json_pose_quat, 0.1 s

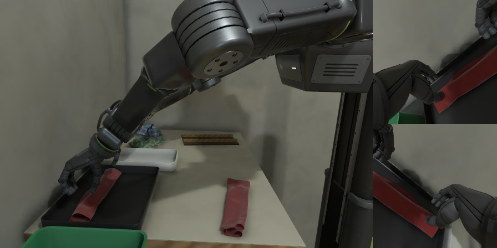R 629 11 67, 6 3 -100, 100 1 6, 32, tips 13 17 104, 18 62 105, 3 61 105, -11 62 102, -23 63 92. L 627 173 66, 6 -3 -100, -100 -2 -6, 32, tips 13 -17 104, 17 -62 105, 4 -62 105, -10 -62 102, -23 -64 92. Base. Camera 354 750 373, 5 -97 -24, -100 -6 2
{"right": {"position": [0.629, 0.011, 0.067], "rotation": [0.009, 0.702, 0.712, 0.031], "gripper": 0.032, "thumb": [0.013, 0.017, 0.104], "index": [0.018, 0.062, 0.105], "middle": [0.003, 0.061, 0.105], "ring": [-0.011, 0.062, 0.102], "little": [-0.023, 0.063, 0.092]}, "left": {"position": [0.627, 0.173, 0.066], "rotation": [0.012, -0.713, 0.700, -0.032], "gripper": 0.032, "thumb": [0.013, -0.017, 0.104], "index": [0.017, -0.062, 0.105], "middle": [0.004, -0.062, 0.105], "ring": [-0.010, -0.062, 0.102], "little": [-0.023, -0.064, 0.092]}, "base": [0.000, 0.000, 0.000]}

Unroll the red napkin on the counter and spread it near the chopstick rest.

{"right": {"position": [0.611, 0.011, 0.088], "rotation": [0.035, 0.700, 0.710, 0.058]}, "left": {"position": [0.610, 0.173, 0.088], "rotation": [0.036, -0.711, 0.699, -0.061]}}
